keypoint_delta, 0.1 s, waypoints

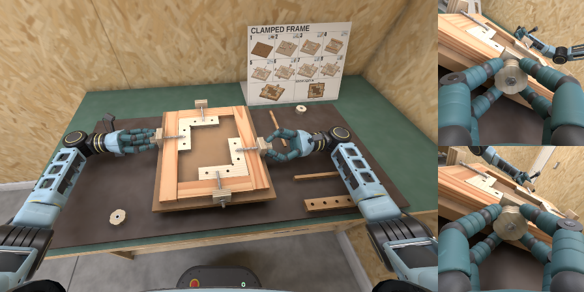R 155 446 344, -99 0 -12, -11 -47 87, 18, tips 19 -18 130, 19 17 131, -19 15 130, -19 -17 131. L -216 446 376, 99 0 11, 9 -54 -84, 17, tips 19 16 130, 19 -16 131, -19 -17 131, -19 17 131. Base. Head 0 52. Camera 529, 0 79 61, 100 0 0

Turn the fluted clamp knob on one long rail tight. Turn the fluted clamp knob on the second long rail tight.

R501500501499475509501525488t500507497i500488495m500488495r500514495 L500500500498526510500474492t500494498i500512495m500512496r500486495 B501500500 E504501
